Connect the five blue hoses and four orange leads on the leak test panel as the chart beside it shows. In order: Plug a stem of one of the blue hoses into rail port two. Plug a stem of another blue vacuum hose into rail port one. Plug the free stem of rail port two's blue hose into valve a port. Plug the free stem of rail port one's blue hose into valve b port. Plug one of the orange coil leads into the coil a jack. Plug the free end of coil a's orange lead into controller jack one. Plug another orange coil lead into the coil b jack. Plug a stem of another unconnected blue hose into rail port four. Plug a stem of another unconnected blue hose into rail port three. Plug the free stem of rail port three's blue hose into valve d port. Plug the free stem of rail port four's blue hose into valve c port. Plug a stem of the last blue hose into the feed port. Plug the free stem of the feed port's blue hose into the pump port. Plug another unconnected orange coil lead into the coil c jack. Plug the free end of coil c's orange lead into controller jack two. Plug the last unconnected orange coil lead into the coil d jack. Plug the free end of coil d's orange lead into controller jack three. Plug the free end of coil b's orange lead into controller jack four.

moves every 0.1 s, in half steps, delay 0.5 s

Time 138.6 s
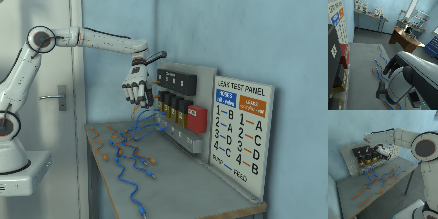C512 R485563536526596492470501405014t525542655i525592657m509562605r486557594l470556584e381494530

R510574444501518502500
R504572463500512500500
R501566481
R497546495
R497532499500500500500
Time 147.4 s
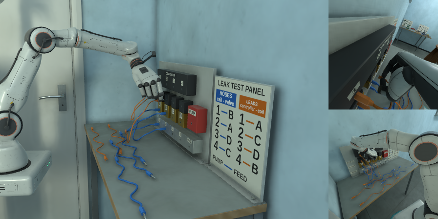C512 R494560581530594514541500409000t524554655i526577657m510564588r485562579l469560572e376493537

R508500502498506501500
R507498501
R505498501
R504498500
R505496501502500499500
R510496501t504516491i503486491r500500501
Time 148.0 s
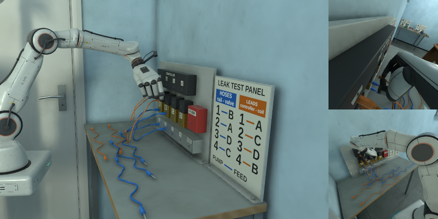C512 R496560581530595512537500407000t524554655i526577657m510564588r485562579l468559572e379495539

R509498500t505519489i504483489l501500500
R499498498t505522488i504480487
R498498497t506524486i505478485
Rr500500499
hold
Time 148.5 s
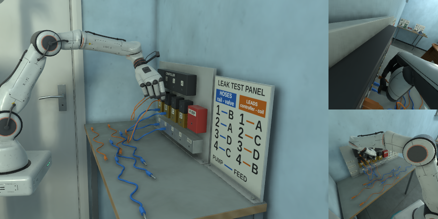C512 R498560582530595512536500407000t524554655i526577657m510564588r485562579l468559572e381496540

hold
hold
hold
R501496497t506528483i506475482
R504494500500502500500
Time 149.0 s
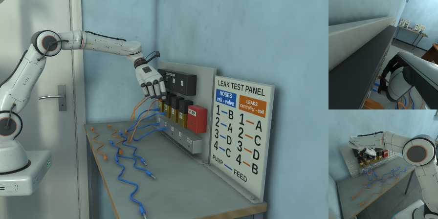C512 R498560582530595512536500407000t524554655i526577657m510564589r485561580l468559572e380496540

R507492501
R511492503
R513494502
R515494503
R517494502
R512496500t505527484i506474481
hold
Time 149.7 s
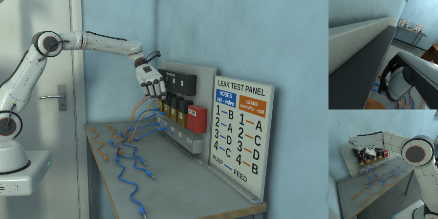C512 R498560583530595511535500407000t523554654i526577657m510564589r485561579l468559572e381497541

hold
R502496496
R497496495
R497496495
R497496495
hold
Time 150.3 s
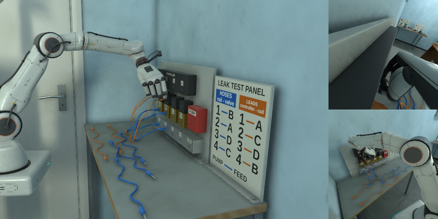C512 R499560583530595512535500406000t523554654i526577657m510564589r485561579l468559572e383498542

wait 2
R500496496t504521488i504480486
Rt501507497i501493496
Rt500499500i500501500
Rt500499500
Rt500498500i500502500
Rt500498500i499503500
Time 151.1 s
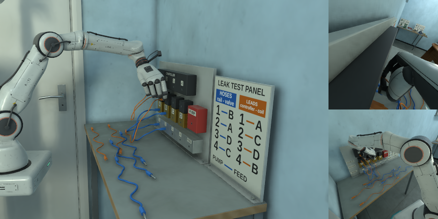C512 R499560583530595511536500407000t523554654i526577657m510564589r485561579l468559572e382497541

Rt500494500i499507500m500499503r500499502l500499502
Rt501487501i499511499m500499508
Rt501491500m500499508r500497508l501497507
Rt501497500m499500509r500498505l501499504
Rt501502499m499500508r501496506l502498508
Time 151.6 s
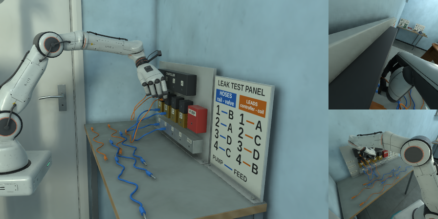C512 R499559583530595511536500407000t523551655i526579657m510564589r485561579l468559572e382497541

Rm500499507r501497505
Rm500500503l501499505
Rm500500502r500500503
hold
Rr499501502l500500501
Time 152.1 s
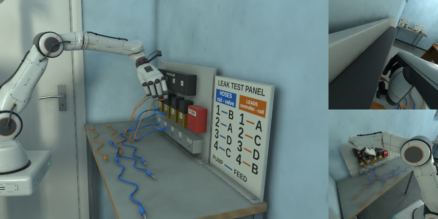C512 R499559583530595512536500407013t524542655i525590656m509563601r486557587l469556579e382497541

hold
R496494498r500501502
R484482493r500501501l501500500
R469466486
R446462473
R430470462500504500500
R436480440499518503500
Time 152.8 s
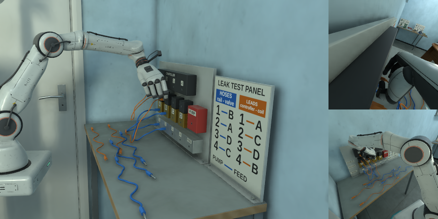C512 R499559583530595512536500407012t525543654i525590656m509562605r486556593l469555585e382497541

R454486420499532503500
R475502408499542505500
R488514403499550505500
R498530407499552505500
R500540408499552505500
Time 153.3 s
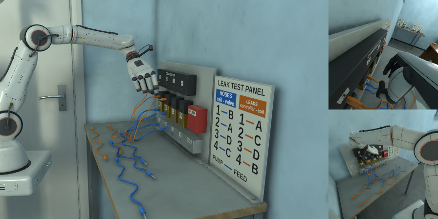C512 R486552574531594510531500405012t525543654i525590656m509562605r486557594l470555585e370490533

R499550409499554505500
R498554411499552505500
R499558413500552504500
R500560415500550504500
R499564418500548504500
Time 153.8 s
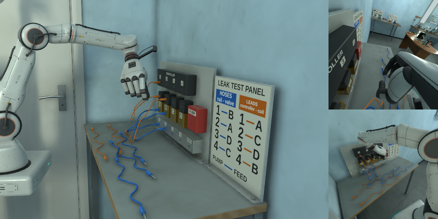C512 R482557549530595497487501401012t525543654i525590656m509562605r486557594l470555585e374491531

R498566423500544504500
R498572432501540502500
R497580442501534502500
R497576463501520502500
R497568483500508500500
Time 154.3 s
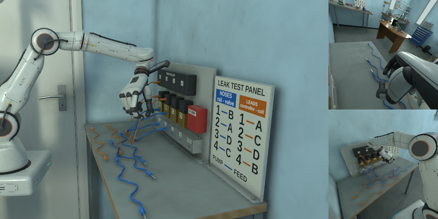C512 R481573526522597486443501418012t525543654i525590656m509562605r486557594l470555585e387496529

R497550495500502500500
R497532499
R498516501
hold
hold
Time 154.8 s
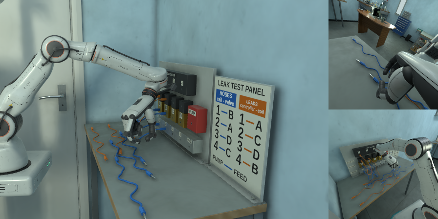C512 R481594513516597482424500435012t525543654i525590656m509562605r486557594l470555585e397502526

hold
hold
hold
hold
hold
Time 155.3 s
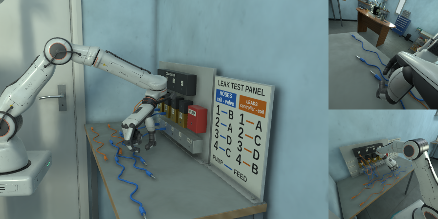C512 R481599513516597482424500435012t525543654i525590656m509562605r486557594l470555585e398503526

R499512489500498500500
R497526479
R498536476500496500500
R500534479
R499526487
R499516494
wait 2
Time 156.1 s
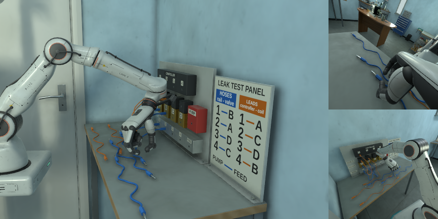C512 R481602510516597482425500434012t525543654i525590656m509562605r486557594l470555585e399504526

Rt500502500i500498500
Rt500504500i500496500
Rt500504500
Rt500503500i500496500
Rt500503500i500496500
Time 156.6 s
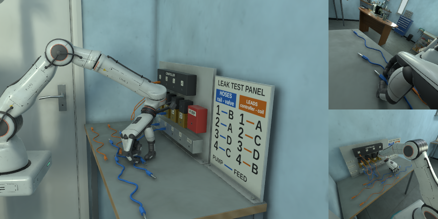C512 R481608508516597482426500433012t525543654i525590656m509562605r486557594l470555585e400504525

Ri500496500
Rt500503500i501496500
Rt500503500i501495500
Rt500503500
Rt500503500i500495500
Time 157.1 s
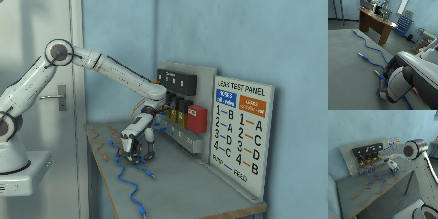C512 R481608508516597482426500433006t525547654i525586656m509562605r486557594l470555585e400504525

Rt500503498i500496498
Rt500503498m500500498r500501498l500500498
Rt500503498i500496498m500500497r500501497
Rt501503499i501496499l500501497
Rt501504499m500500498r500500498
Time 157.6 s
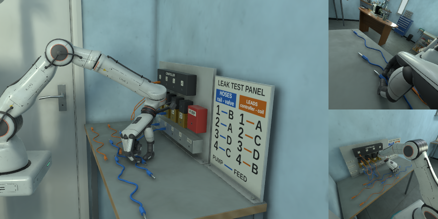C512 R481608508516597482426500433000t525551655i526582657m509562605r486557594l470555585e400504525

Rt501505498i501495498m500500498r500500498
Rt501506498m500500498l501500499
Ri501494497m500500498r500500498l501500499
R497490499t501507497i501494497l500500499
R497478499
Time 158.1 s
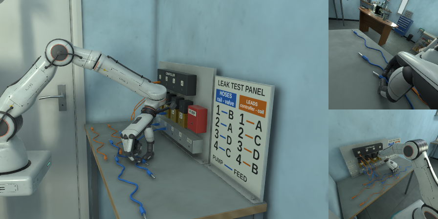C512 R481608508516597482426500433000t524552654i526580656m509562602r486558591l470556582e400504525

R499458498t501508497i501492497m500500499l500500499
R500442500502498499500
R503432510499482498500t501510496i501491496m500500499r500501499
R507436521498466497500t502511495i502490495m500500499l501501499
R511450531498456497500
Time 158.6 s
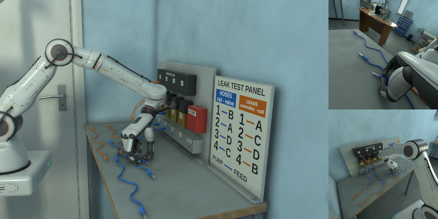C512 R481607508516597482426500433000t524553654i526579656m509562599r486558588l470556580e399504525

R512470533496450498500t502512494i502489494m500500499r499500499
R513480532495448496500
R513482532497448495500t502513493i502488493m500500499r500500498l500500499
R513486532500448496500
R514488533501448495500t502515493i502487493m500500499
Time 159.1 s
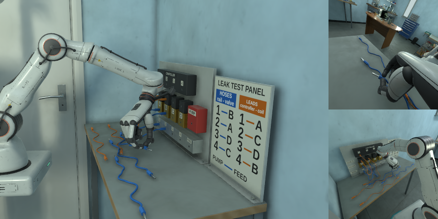C512 R482591511521597485438501421000t524553655i526579657m509562598r486558587l470557579e390497525

R516490532501448495500
R519492533501448495500t503516492i503486492m500500498r499501499l501500499
R522496534501448495500
R528502533501450495500i503484491
R542522534501456495500t503517491r500501499
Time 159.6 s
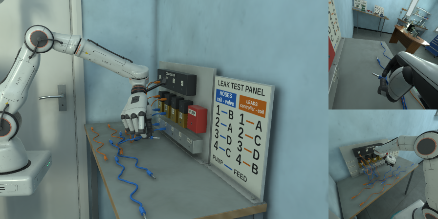C512 R487587520528596494479500402000t524553655i526578657m509562597r486558586l469557578e380492525

R555540531502462496500
R551548524503476498500t503518490i504483490m500500499l500500499
R537544513503490498500
R523534508t503519490i504482489r500500499l500501499
R513520502501500497500
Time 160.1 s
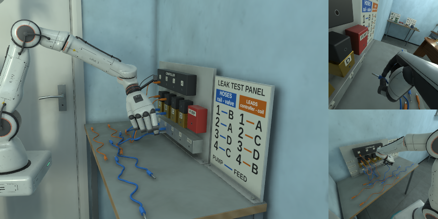C512 R495586532531594510531500405000t524553655i526578657m509562595r486559585l470557577e371489522

R504510500t503521489i504481488m500501499r500500499
Rm500501498r500501498l501500499
Rt502517491i503484491m500501496r500501497l500501497
Rt502513493i502487493m500501496r500501497
Rr499501497l500501498
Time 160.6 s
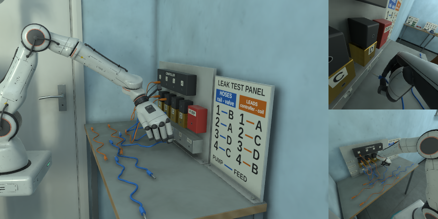C512 R505598537530594516546501411000t524553655i526578657m509562594r486559584l469558576e380492525

hold
R499496498500504500500
R503494501500514500500
R506494503500516500500
R509496504t502515492i503486491
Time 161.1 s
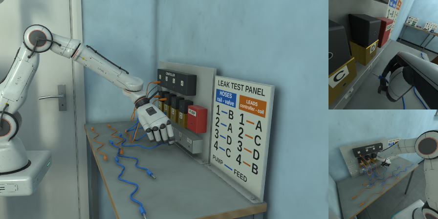C512 R506599537531594516546500411000t524553655i526579657m509564590r486560580l469559573e380492525

R508498502t503517491i504483490
R508498502m500500499
R507498501t502513493i503487493r500501499
R507498501
R505496501t503515493i503486492
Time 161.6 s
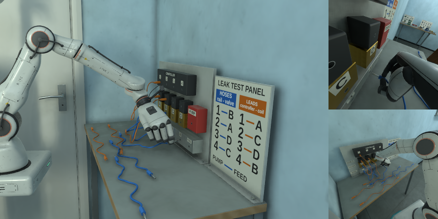C512 R507598538532594513538500407000t524553655i526579657m509564589r485561579l468559572e383494527

Rt502514493
Rt502513493i502487492
hold
hold
Rt501515492i501486491m500500501
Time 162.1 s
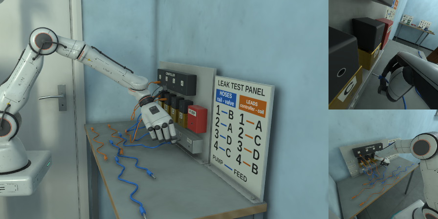C512 R510598538532594513538500408000t524553655i527578657m509564588r485561579l468559572e385495527

Rt502519490i502482489
R501494502501502497500
R504494502501504497500t503515493i503486492m500500499l500500499
R504494502501502497500t503513493i503487492
R505494501502502496500l501500500
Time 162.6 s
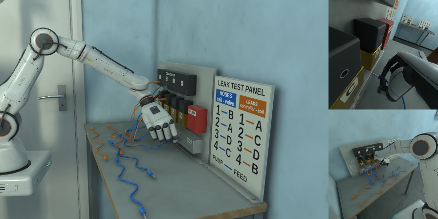C512 R510598538532594513538500407000t525553655i528579657m509564588r485561579l468559572e385495527

R507494501503500494500
R508494502502500492500t503516492i502484491m500500501
R509494504502500492500t504519490i503482488
R511494503t505521488i505479486
R514492504501500495500t506524486i505477484
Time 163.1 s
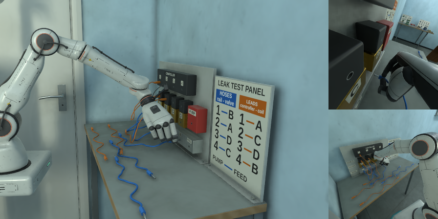C512 R511597539533593513536500407000t524553655i527579657m510564588r485561579l468559571e385495528

R514492504503500494500t507526485i506474482
R514492504t507527484i506473481
R516490504501498495500
R515490505502498492500
R516490504504498491500
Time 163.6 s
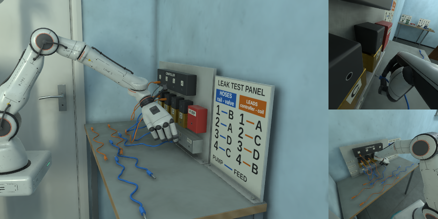C512 R512597540538592514536500407000t522554654i526579657m509564589r485562579l469560572e385495528

R519490505
R520490507
R499500498500500500500
hold
hold
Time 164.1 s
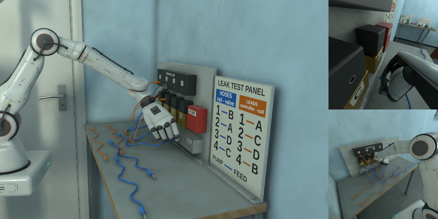C512 R514596541542589516536500407000t520554654i526579658m509564589r485562579l469560572e385495528

hold
hold
hold
R502498499
R503494501
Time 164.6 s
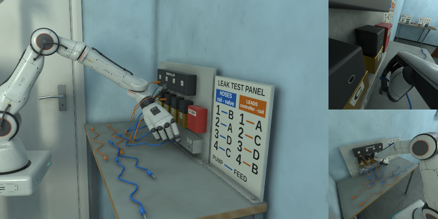C512 R514597541542589516535500406000t520554654i526579658m509564589r485562579l469560572e385495528

R504490502
R505486504501498497500
R507486505502498496500
R510486506503498494500
R514486508
R517486509
hold
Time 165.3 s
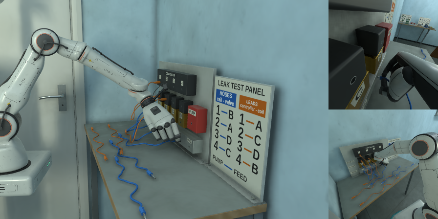C512 R514596541542590516535500406000t519554654i526579658m509564589r485562579l469560572e385495528

hold
R496500498500500500500
hold
hold
hold
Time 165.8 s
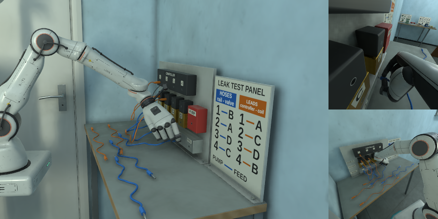C512 R515596541543589517535500406000t518554654i526579658m509564589r485562579l469560572e385495528

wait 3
Rt506521488i504479486
Rt502507497i501492496
R496498498t500499500i499500500l500500501
Rt500498500i500501500l500500501
R496500498500500500500t500498500i500502500l501500500
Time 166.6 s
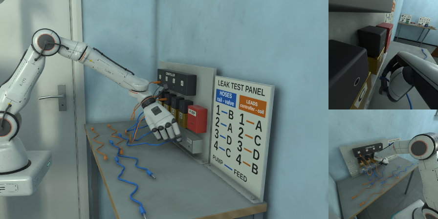C512 R516596541543589516535500406000t520554655i526579658m509564589r485562579l469560572e386495528

Rt500498500i500503500l501500500
Rt500494500i499507500m500499502r500499502l501499501
Rt503492500i499507499m500499508l500500504
Rt503495500i499504499m500499508r500497508l501498505
Rt503500500m499500509r500498505l501497508
R494498497i500499499m499499508r500498509l501498505
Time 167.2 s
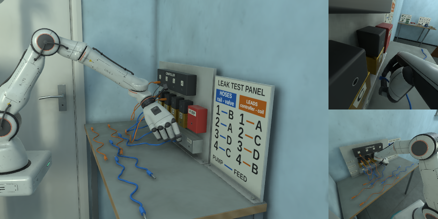C512 R515596541543589516535500406000t520551655i526581658m509564589r485562579l468560572e385495528

R478496490498498508500m500498506r500499507l500501504
R463496484494498517500m500500503r500499506l501500502
R472494488496498514500t501500500m500501502l501500502
R489498497m500501502
Rr500500501l501499502
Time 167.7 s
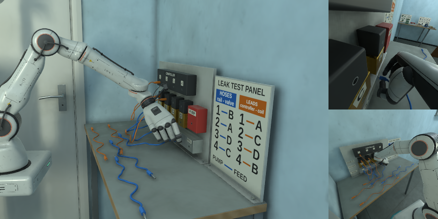C512 R515597541543589516535500406008t523546655i525588657m509562601r486558587l469556580e385495528

hold
hold
hold
R498496497
hold
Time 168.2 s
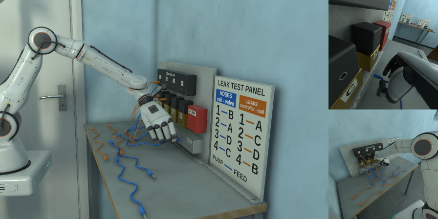C512 R509597539535593515536501407007t524546655i525587656m509562605r486557593l469556583e383494527

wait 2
R499498498
hold
R499498498t500505500i501495500
hold
Ri501495500
Rt500503500i500495500
Rt500503500i500495500
Rt500503500i500495500
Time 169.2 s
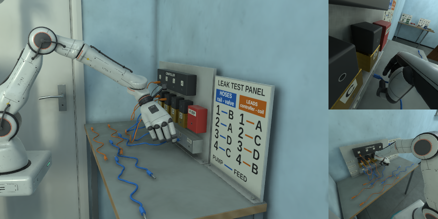C512 R510596539535593514536501407005t525547655i525586657m509562605r486557594l470556584e383494527

Rt500504500i501495500
Rt500505500i501495500
Rt500501499i501495499
Rt501507496i501493496m500500499r500500498l500500499
Rt502517491i503485491m500500496r500500496l500501497
